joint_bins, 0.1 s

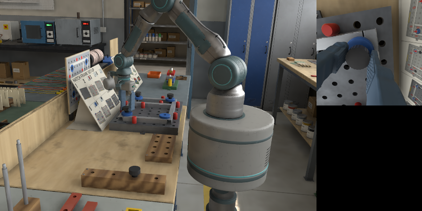R joints 9 42 104 1 34 88, 574 -83 98, 0 1 -100, 99 -13 0, 38. Torso joints 254. Base. Camera -217 1200 598, 40 -86 -31, -90 -43 2

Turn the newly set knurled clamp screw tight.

129 127 129 127 127 173 77 128 128 128 128
